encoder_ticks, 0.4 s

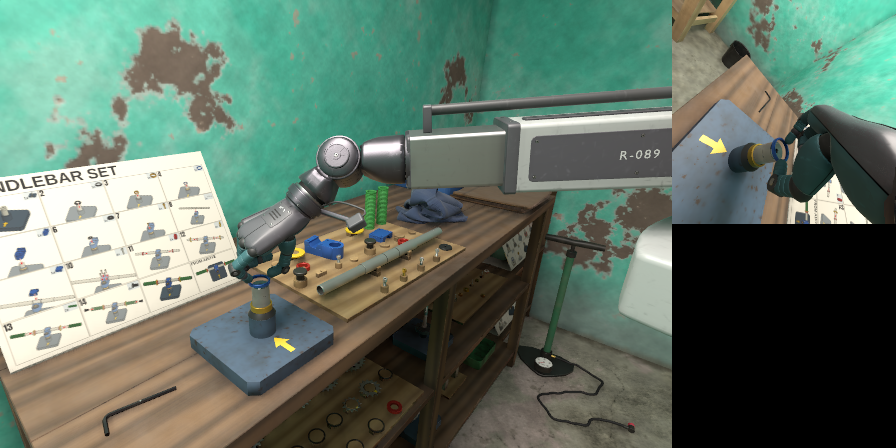R joints -47 84 109 28 -46 -66, 484 562 119, 30 11 -95, -9 99 9, 9, tips 16 27 104, 17 68 106, 6 33 77, -8 29 70, -17 31 62. Torso joints 687. Base. Camera -53 769 433, 78 -51 -36, -55 -84 2
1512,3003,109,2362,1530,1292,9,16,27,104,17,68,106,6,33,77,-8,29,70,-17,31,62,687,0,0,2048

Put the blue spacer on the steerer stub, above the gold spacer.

1516,3001,111,2374,1522,1289,0,17,30,104,18,64,104,6,33,77,-8,29,69,-17,31,63,687,0,0,2048
